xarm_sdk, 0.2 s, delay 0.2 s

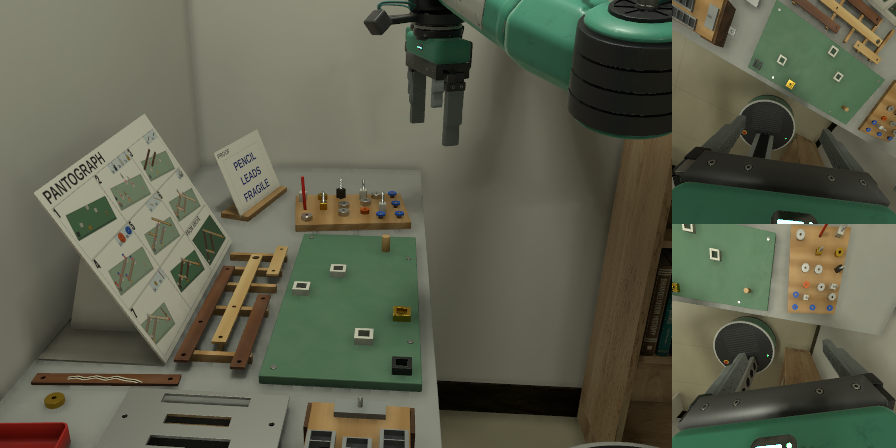R 362 -449 1070, 0 0 -100, 0 -100 0, 110. L 493 -91 1112, 0 0 -100, 0 -100 0, 110. Base. Camera 855 761 1361, -23 -89 -40, -97 25 0
right.set_servo_cartesian([362.0, -449.3, 1069.6, -179.8, 0.2, 0.1])
right.set_gripper_position(850)
left.set_servo_cartesian([493.4, -90.5, 1112.0, -179.9, 0.2, 0.1])
left.set_gripper_position(850)
base.move(0.0, 0.0, 0.0)

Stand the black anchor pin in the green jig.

right.set_servo_cartesian([361.7, -450.0, 1069.5, -179.9, 0.2, 0.1])
left.set_servo_cartesian([492.5, -91.6, 1112.2, -179.9, 0.2, 0.0])
base.move(75.2, 67.3, -1.7)
